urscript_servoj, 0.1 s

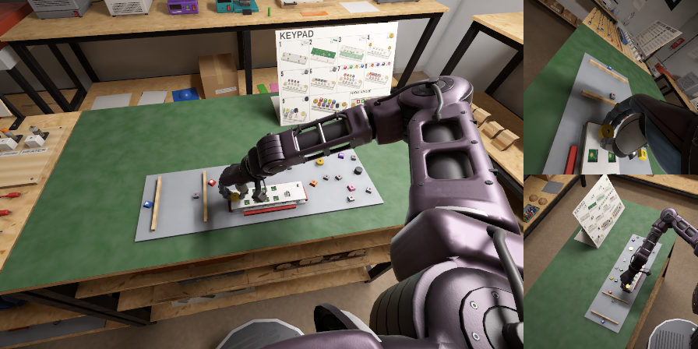R joints 90 51 -118 116 56 -32 33, 451 -101 46, -1 0 -100, 66 75 -1, 16, tips 9 25 104, 20 53 105, 6 53 104, -9 36 47, -18 35 43. Torso joints 720. Base. Head -24 52. Camera 120 -34 555, 57 -25 -78, -40 -92 0
servoj([1.5775, 0.8927, -2.0544, 2.0304, 0.9851, -0.5621, 0.5820])
rq_move(206)
set_thumb([0.009, 0.025, 0.104])
set_index([0.020, 0.053, 0.105])
set_middle([0.006, 0.053, 0.104])
set_ring([-0.009, 0.036, 0.047])
set_little([-0.018, 0.035, 0.043])
set_torso([0.720])
set_base([0.000, 0.000, 0.0000])
set_head([-0.4124, 0.9004])

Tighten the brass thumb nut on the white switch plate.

servoj([1.5296, 0.9004, -1.9958, 2.0628, 0.8669, -0.6442, 0.7383])
rq_move(254)
set_thumb([0.019, 0.051, 0.094])
set_index([0.018, 0.041, 0.101])
set_middle([0.005, 0.045, 0.101])
set_base([0.000, 0.000, -0.0004])
set_head([-0.4099, 0.9005])
